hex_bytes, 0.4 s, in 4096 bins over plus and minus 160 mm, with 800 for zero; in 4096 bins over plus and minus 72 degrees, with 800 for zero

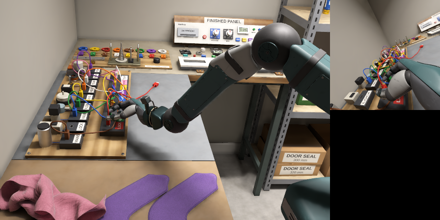R -144 532 894, -94 34 -3, -4 -1 100, 13, tips 15 27 124, 15 67 126, 6 43 74. Base. Camera 608, 3 49 87, 100 -6 0

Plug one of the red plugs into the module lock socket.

80B8027FD800800800FAE80285C801810779802800800800800800800
